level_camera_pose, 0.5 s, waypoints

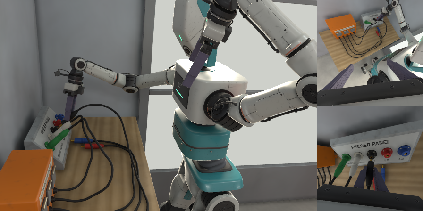R -384 583 1207, -14 96 -23, 6 24 97, 26. L 111 200 794, -26 90 35, 19 -30 93, 128. Base. Camera 751, 3 38 93, 100 -8 0
R404646552486596477506524597026 L528550448474590535519470593128 B500500500

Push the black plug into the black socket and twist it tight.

R404646552485596477506524597000
